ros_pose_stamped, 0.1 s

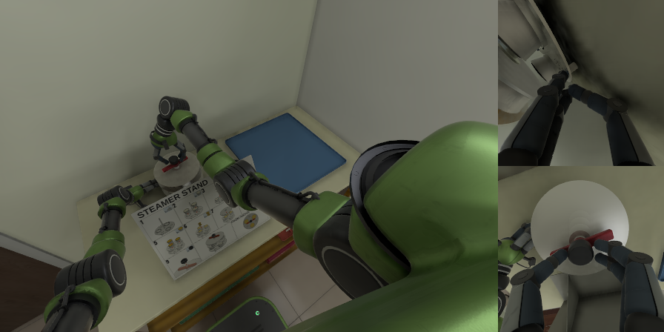R 733 -90 178, 0 -2 -100, -15 -99 2, 40, tips 0 -29 145, 12 27 146, -12 28 146. L 782 21 22, 41 -77 -48, 32 62 -72, 0, tips 0 -9 135, 12 -28 158, -12 -12 156. Base. Head -33 51. Camera 97 -41 838, 52 -34 -78, -54 -84 0
right_pose: {position: {x: 0.7334, y: -0.0897, z: 0.1783}, orientation: {x: 0.997, y: -0.077, z: -0.001, w: 0.010}}
right_gripper: {position: 0.0398}
right_thumb: {thumb_x: 0.0000, thumb_y: -0.0291, thumb_z: 0.1450}
right_index: {index_x: 0.0115, index_y: 0.0274, index_z: 0.1459}
right_middle: {middle_x: -0.0115, middle_y: 0.0282, middle_z: 0.1463}
left_pose: {position: {x: 0.7816, y: 0.0213, z: 0.0218}, orientation: {x: 0.050, y: 0.860, z: -0.434, w: 0.263}}
left_gripper: {position: 0.0000}
left_thumb: {thumb_x: 0.0000, thumb_y: -0.0086, thumb_z: 0.1353}
left_index: {index_x: 0.0115, index_y: -0.0277, index_z: 0.1578}
left_middle: {middle_x: -0.0115, middle_y: -0.0122, middle_z: 0.1560}
base: {forward: 0.0000, left: 0.0000, turn_left: 0.000}
head: {pan: -0.576, tilt: 0.898}

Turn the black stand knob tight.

right_pose: {position: {x: 0.7339, y: -0.0888, z: 0.1795}, orientation: {x: 0.980, y: 0.198, z: 0.001, w: 0.000}}
right_gripper: {position: 0.0414}
right_index: {index_x: 0.0115, index_y: 0.0291, index_z: 0.1459}
right_middle: {middle_x: -0.0115, middle_y: 0.0284, middle_z: 0.1462}
left_pose: {position: {x: 0.7795, y: 0.0210, z: 0.0152}, orientation: {x: 0.052, y: 0.864, z: -0.428, w: 0.261}}
left_thumb: {thumb_x: 0.0000, thumb_y: -0.0106, thumb_z: 0.1339}
left_index: {index_x: 0.0115, index_y: -0.0103, index_z: 0.1555}
left_middle: {middle_x: -0.0115, middle_y: -0.0103, middle_z: 0.1555}
base: {forward: 0.0000, left: -0.0001, turn_left: 0.000}
head: {pan: -0.579, tilt: 0.898}
